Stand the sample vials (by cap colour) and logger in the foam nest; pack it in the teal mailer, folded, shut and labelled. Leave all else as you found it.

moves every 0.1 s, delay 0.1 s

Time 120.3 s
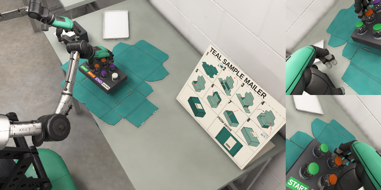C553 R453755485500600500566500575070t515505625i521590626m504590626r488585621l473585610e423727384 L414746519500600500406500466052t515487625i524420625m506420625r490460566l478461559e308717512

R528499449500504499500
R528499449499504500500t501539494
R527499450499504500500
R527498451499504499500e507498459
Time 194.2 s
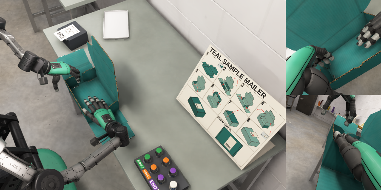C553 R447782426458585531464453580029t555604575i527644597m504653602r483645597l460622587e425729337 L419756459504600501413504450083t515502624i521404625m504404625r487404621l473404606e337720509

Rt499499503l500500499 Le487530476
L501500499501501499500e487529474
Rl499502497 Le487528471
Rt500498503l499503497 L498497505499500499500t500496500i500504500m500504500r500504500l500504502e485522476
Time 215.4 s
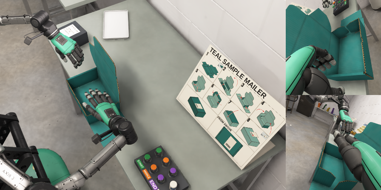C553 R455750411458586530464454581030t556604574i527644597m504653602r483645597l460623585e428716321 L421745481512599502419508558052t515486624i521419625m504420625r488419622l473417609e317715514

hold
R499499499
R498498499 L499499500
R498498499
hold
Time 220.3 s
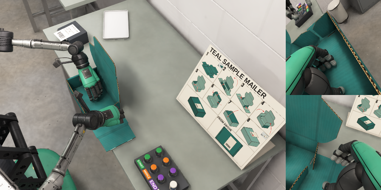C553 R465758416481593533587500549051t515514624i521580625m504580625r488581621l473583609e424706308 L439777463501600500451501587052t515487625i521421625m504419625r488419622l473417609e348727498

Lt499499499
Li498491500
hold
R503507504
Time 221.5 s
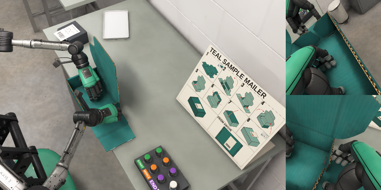C553 R460771429481593533587501549051t515514624i521580625m504581625r488581621l473583609e424720320 L439777463501600499451501587052t515486625i520420626m504419626r488419622l473417609e347727498

R506498494
R517495473500501499500 Li500490500m499499501
R518492463501504496500
R513490462503507493500e491472465
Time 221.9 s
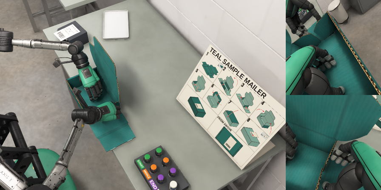C553 R460769427482593533587500548051t515514624i521580625m504581625r488581621l473583609e423719318 L439777463501600499451501587052t515486625i521420626m504419625r488419622l473417609e347727498

R508488464504510490500
R504487465505511489500 Lm499500501
R503487466505512488500
R502490467504512488500
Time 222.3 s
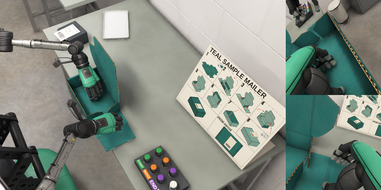C553 R464764411500592539592484536051t515514624i521580625m504581625r488581621l473583609e418707303 L439777463501600499451501587052t515486625i521420626m504419625r488419622l473417609e347727498

R501497470503513489500 Lt498499499i501490500
R500504474502514490500
R498511477501515490500
R497516479500516490500e487518498 Lt498499500
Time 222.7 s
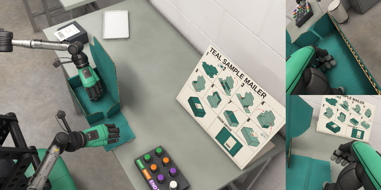C553 R464761398523588542593467518051t515514624i521580625m504581625r488581621l473583609e413698296 L439777463501600499451502587052t515487624i521420625m504419625r488419622l473417609e347727498

R497519480499516491500
R498522482499515492500
R498526486499513494500
R500530493499509496500 Li501489500
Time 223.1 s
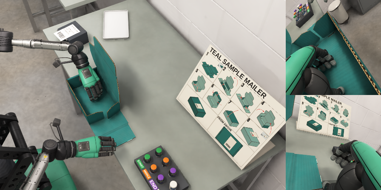C553 R462767389544583534589454498051t515514624i521580625m504581625r488581621l473583609e407707296 L439777463501600499451502587052t515487624i521420625m504419625r488419622l473417609e347727498

R503534501
R507532507500501499500 Lt497499501m499501501
R514520512
R519506514500500501500 Li501491500
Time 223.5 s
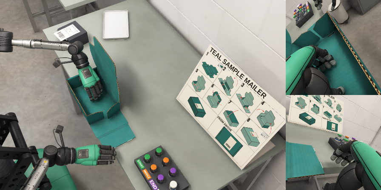C553 R463780388550581530586450491051t515514624i521580625m504581625r488581621l473583609e400720300 L439777463501600499451502587053t515487624i521419625m504419625r488419622l473417609e347727498

R519495512502498502500 Lt498499500i501493500
R515488510504496503500 Lt500495499i500501500m500501500
R510483506506494504500 Lt500490499i500504500m500502500
R507483504508492506500e515472487 Lt500487499i500506500m500503500
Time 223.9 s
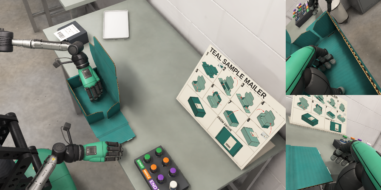C553 R469779393547581534587452492052t515513624i521580625m504581625r488581621l473583609e402722303 L439777462501600499451501587054t515487624i521416625m504420625r488419622l473417609e347727498

R507489503510492509500 L498519502t500487499
R507494503512492511500 Lt500488499
R506496503512492512500t501501501 Lt500489499m500502500
R507496502512492512500t502502501 Lt500491499i499505500
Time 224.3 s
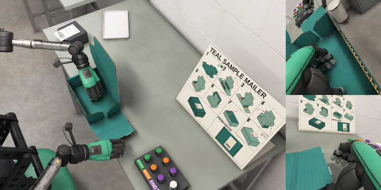C553 R470774395533580550593463496054t514511624i521580625m504581625r488581621l473583609e407711298 L439777462501600499451501587053t515487624i521417625m504420625r488419622l473417609e348727498

R507496502512492512500t502503501 Lt500493500i499504501
R506496504511493511500t502505500 Lt500495500m500501500
R506497505510494509500t502506500 Lt500496500i500503500
R503500509508495505500t502506500 Lt500497500i500502500m500499500
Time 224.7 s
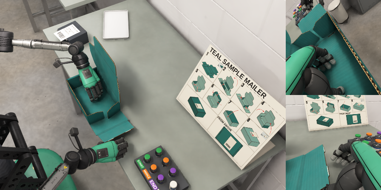C553 R471771396514573566598480502055t515510625i521580625m504581625r488581621l473583609e409703296 L439777462501600499451501587052t515486624i521417625m504421625r488419622l473417609e348727498

R497505515505498498500t502506500
R492507520502502493500e486532509 Lm500499501
R490509522500504491500t501502500e484535512
R490508523500503490500t501500500e482535514
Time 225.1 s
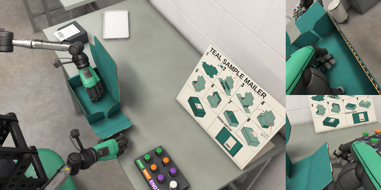C553 R469772401512568573598478504049t515516625i521580625m504581625r488581621l473583609e406711297 L440778462500600499450501587052t515486624i521417624m504422624r488419622l473417609e348727498

R490509523500503491500t501499500e481534516
R492504521500500494500t501498500
R496496518499495502500
R499490515498490508500t501498500
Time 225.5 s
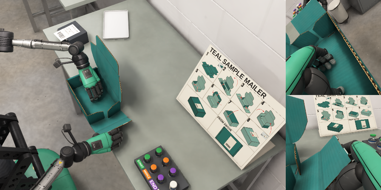C553 R465774410523565572594466501050t515516624i521581625m504581625r488581621l473583609e399724303 L440778462501600499450501587052t515486624i521417624m504422624r488419622l473417609e348727498

R501489514496487511500
R501492511496488510500t501499500
R503495505497493506500t501499500
hold
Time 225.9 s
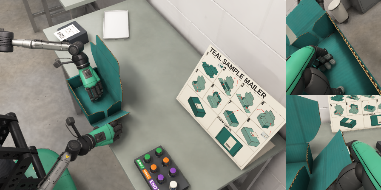C553 R463771416503569572596478517052t515514624i521580625m504581625r488581621l473583609e411715303 L440778462501600499450501587052t516486624i521417625m504422624r488419622l473417609e348727498

hold
Lt499498501
R502499504498498501500
R501497510493494503500
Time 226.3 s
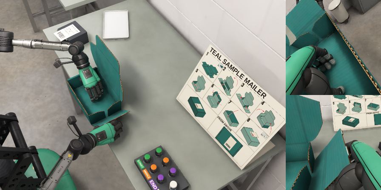C553 R463770416501570571596479519053t515513624i521580625m504581625r488581621l473583609e413713303 L440778462501600499450501587052t516486624i521417625m504422624r488419622l473417609e348727498

R501494514490490504500t502501500 Li500502501
R501494515488488505500
R500494516487488505500 Lt499499500
R497495516486488504500
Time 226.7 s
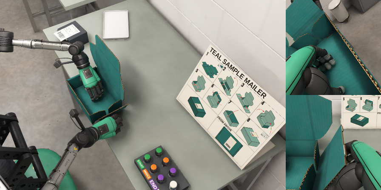C553 R463768420490577562593486533053t515513624i521580625m504581625r488581621l473583609e422706306 L440777462501600500450501586051t516486624i519417625m504422625r488419622l473417609e348727498

R495495516487489503500
R495493516488490502500 Li502501500
R494488516490491502500 Lt499499500
R494480515493493500500 Lt499499500
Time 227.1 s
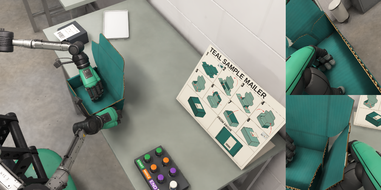C553 R461767425478587545587497548052t514513624i520581625m504581625r488581621l473583609e430702312 L440777462501600500450501587052t516486624i519418625m504422625r488419622l473417609e348727498

R495473514495494499500 Li501500501m500497501
R495471513496494498500
R496474512498494498500
R497485509t499500500i505499501
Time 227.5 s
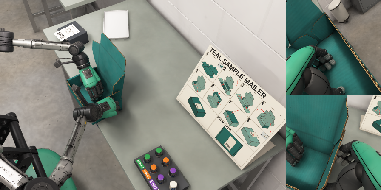C553 R459758428475590535583501556052t516513624i518581625m504581625r488581621l473583609e433700316 L440778462501600500450501587052t516487624i520418625m504422624r488419622l473417609e348727498

hold
hold
Ri506499500
R495497510501496500500i505500500
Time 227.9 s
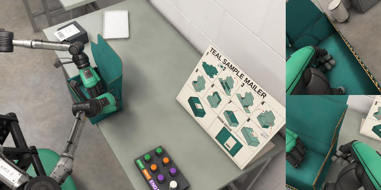C553 R459755429475591533582501558052t515513624i518580626m504581625r488581621l473583609e434699316 L440778462501600499450501587052t516487624i520418625m504422624r488419622l473417609e348727498

R489492519499490498500
R485491525497485496500i505500500e511501519
R485497524496483494500 Lt499495500i501498501m500498501
R491505517496484492500i505501500 Lt499493500
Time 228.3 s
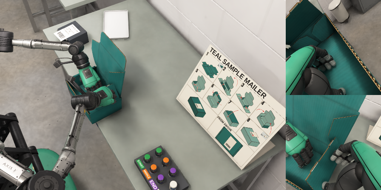C553 R455752434475593526573500568051t515513624i522579625m504581625r488581621l473583609e436699320 L440778463501600499450501587053t517489624i520421625m504422624r488419622l473417609e347727498

R494509512496484491500 Li501499501
R496510508496484491500
R497509506496484491500i500502501
R498508505496484492500i499501501 Lt499495500
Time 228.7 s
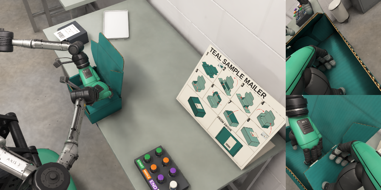C553 R452755438483597515555496584052t515513624i525580625m504581625r488581621l473583609e439700326 L440777463501600499450501587053t517489624i520420625m504422625r488419622l473417609e347727498

R499507502496484494500i498501500
R501506499496483495500
R502505497497483495500i499499500
R502505496497483496500i499499500
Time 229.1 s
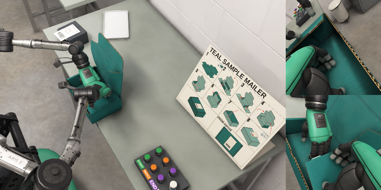C553 R451757438490599507532497595053t515513624i523582625m504581625r488581621l473583609e440700328 L440777463501600499450501587053t517489624i520420625m504422625r488419622l473417609e348727498

R502505496496482496500i498498500
R502505497496482496500
R502505497496483495500e503496504
R503505497497483495500e503496505
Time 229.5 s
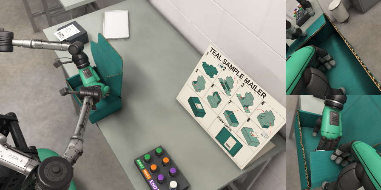C553 R452758435496600500507500600052t515513624i521581626m504581625r488581622l473583609e441699329 L440777463501600499450501587053t517489624i520420625m504422625r488419622l473417609e348727498

R504504498498482496500
R505503500498482496500i500498500
R506503501499482496500
R506503502500482497500
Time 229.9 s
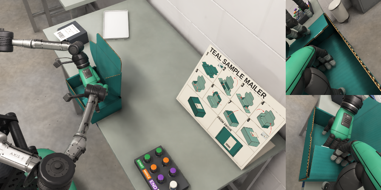C553 R453759434503600497481503598052t515513624i521581625m504581625r488581622l473582609e442698332 L440777463501600499450501587053t517489624i520420625m504422625r488419622l473417609e348727498

R507503502501483497500
R507504503503485497500l499501500
R507505502506488499500
R506506501509491501500
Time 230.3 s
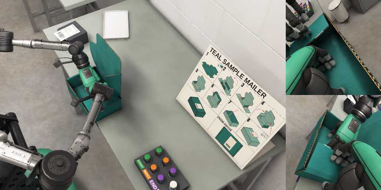C553 R455760435507600503459501591052t515513624i521580625m504581625r488581622l472583609e442699334 L440777463501600499450501587053t517489624i520420625m504422625r488419622l473417609e348727498

R506507501513494503500
R506509500515497504500
R505510499516498505500
R505510500515499505500
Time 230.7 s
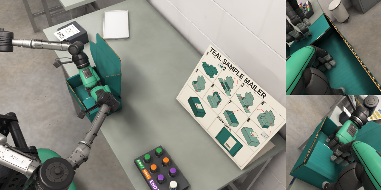C553 R456762436502597522451481585052t515513624i521580625m504581625r488581622l472583609e440704331 L440777463501600499450501587053t517489624i520420625m504422625r488419622l473417609e348727498

R504510501513501502500i499500500l501500500
R503510501507502498500e496504494
R501510502499502492500i500501500
R500510504494502487500
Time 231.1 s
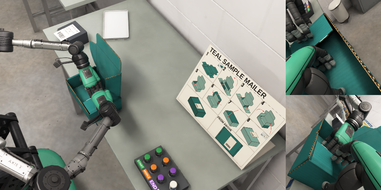C553 R456766436502593537452469582052t515513624i520580625m504581625r488581622l473583609e436708328 L440777463501600499450501587053t517489624i520421625m504422625r488419622l473417609e348727498

R498513504493503484500l499500500
R499513502495503486500
R500508501497501492500i501499500
hold
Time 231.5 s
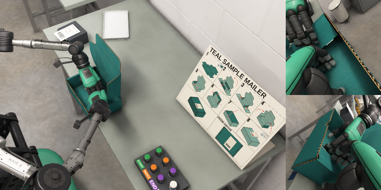C553 R456770437522593529450486585053t515513624i521581625m504581625r488581622l472583609e437705327 L440777463501600499450501587053t517489624i520420625m504422625r488419622l473417609e348727498

Ri501498500
hold
R502503500501500501500
R503507499506500505500
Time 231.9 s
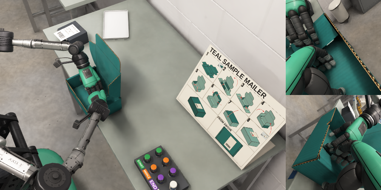C553 R456770437523593528449486585052t515513624i521581625m504581625r488581622l472583609e438705327 L440777463501600499450501587053t517489624i520420625m504422625r488419622l473417609e348727498

R504512498510499509500
R505514497513499510500
R505514497513500510500
R506513497511500509500i500498500
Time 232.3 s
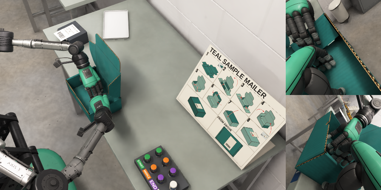C553 R456773436512590543452468581052t515513624i521581625m504581625r488581622l472583609e434710325 L440777463501600499450501587053t517489624i520420625m504422625r488419622l473417609e348727498

R505512497508500507500
R505509498501499504500
R505507499494499501500
R504505499488499498500
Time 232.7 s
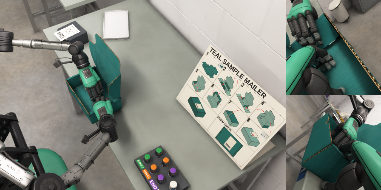C553 R457777435504587549454459578052t515514624i521581625m504581625r488581622l472583609e431717326 L440777463501600499450501587053t517489624i520420625m504422625r488419622l473417609e348727498

R504504499485499497500m500499500e515481507
R505503499484499496500t500497500
R505503499483499496500i499497500
R504503499483499496500m500498500
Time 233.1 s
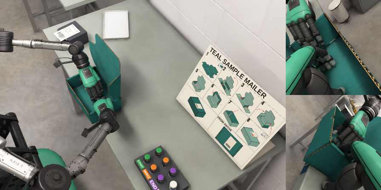C553 R458778434509595529451478584052t515513624i521581625m504581625r488581622l472583609e436710329 L440777463501600499450501587053t517489624i520420625m504422625r488419622l473417609e348727498

R504502499485499496500m500498501
R504501499491499497500t500501500i500498500
hold
hold
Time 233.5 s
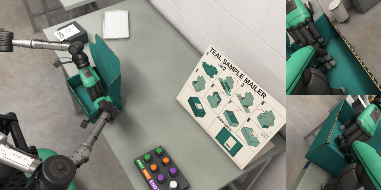C553 R459778433513598513449495586054t515513624i520581625m504582626r488581621l472583609e440706333 L440777463501600499450501587053t517489624i520420625m504421625r488419622l473417609e348727498

Ri500498500
R503503500t500505500i501499500m500498499r500495500l500495500
Ri501500500m500499499
Rt500504500r500501500l500495500 Li501499500
Rt500504500r500501500l500495500
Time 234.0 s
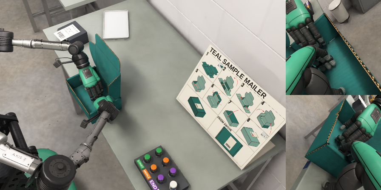C553 R459778433513598513449495586050t515517624i521582625m504582625r488580622l472579609e440705334 L440777463501600499450501587053t517489624i520420625m504421625r488419622l473417609e348727498

Rm500499500l500495500
Rt500503500m500499500l500501500 Li501499501
Rt500503500m500499500l500501500
Rt500503500m500499500 Lt499494500
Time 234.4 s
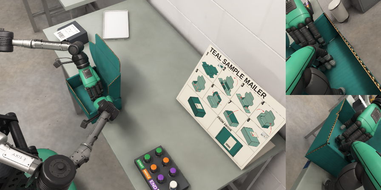C553 R459778433513598513449495586047t515521624i521583625m504583625r488582622l472577609e440705334 L440778463501600500450501587053t517489624i520420624m504422624r488419622l473417609e348727498

Rt500503500m500499500
Ri500499500m500499500
Rt500502500m500499500
Rt500502500m500499500
Rt500502500m500499500
Rt500502500m500499500
Rt500502500m500499500 Lt499495500
Rm500499500
Rt499502500m500499500
Rm500499500
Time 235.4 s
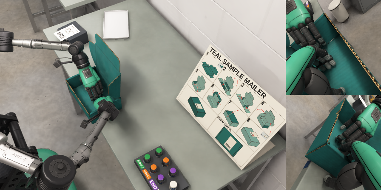C553 R459778433513598513449495586040t515528624i521583625m504583625r488582622l472578609e440705334 L440778463501600499450501587053t517489624i520420625m504422625r488419622l473417609e348727498

Rt500502500m500499500
Rt500502500m500499500
Rt500502500m500499500
Rt500502500m500499500
Rt500502500m500499500
Rm500499500
Rm500499500
Rt500501500m500499500
Rm500499500
Rm500499500
Rt500501499i500497500l500502500
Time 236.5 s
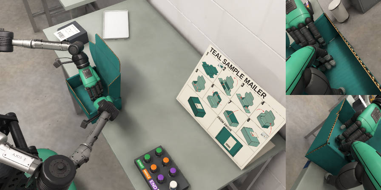C553 R459778432513598513449495586035t515533624i521583625m504583625r488582622l472578609e440705334 L440778463501600499450501587053t517489624i520420625m504422625r488419622l473417609e348727498

Rt501513495i499491499m500495499r500498500
Rt503525489i499483498m500491499r500496500l500501500
Rt504530485i499479497m500489498r500495499l500498500
Rt503523488r500495499
Rt503524488i500480497m500490498r500495499l500498500
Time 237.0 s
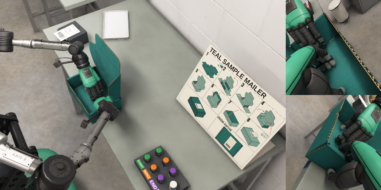C553 R459778433513598513449495586022t516543620i521579625m504580625r488579622l472579609e440705334 L440777463501600499450501587053t517489624i520420625m504422625r488419622l473417609e348727498

Ri500480496m500490498r500495500l500498500
Rt503524487m500491498l500498500
Rt503524487i499483496m500492499r500496500l500498500
Rt503524487m500493499r500495500l500498500
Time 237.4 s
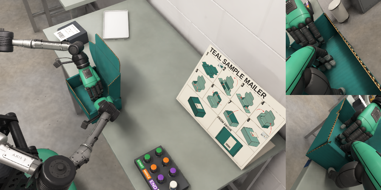C553 R459778432513598513449495586013t516546620i521573625m504574624r488575621l473576609e440706333 L440778463501600499450501587053t517489624i520421625m504422625r488419622l473417609e348727498

Ri500485497l500498500
Rt503523487m501494499r500496499l500498500
Rt503523487i500488497m501494499r500496499l500498500
Rl500498500
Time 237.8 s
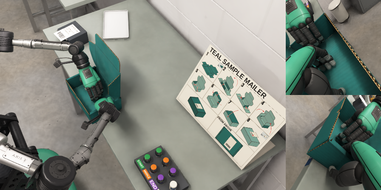C553 R460779431513598513449496586004t516549619i521567624m504570624r487571621l473574609e440705333 L440778463501600499450501587053t517490624i520421625m504422625r488419622l473417609e348727498

Rt503523487i499487496l500498500
R499499504m500494498l500498500
R499498504
Rl500498500
R499497505
R499496505
R499495505
Rt504525486
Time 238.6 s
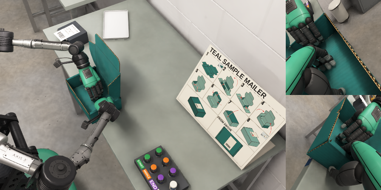C553 R460778431513598512449496586004t516549620i520567624m504569624r487570621l472571609e440705333 L440778463501600499450501587053t517489624i520421625m504422625r488419622l473417609e348727498

R500494504
R499493504m500494498
Rt504526485i500486496m500493498
R500494505
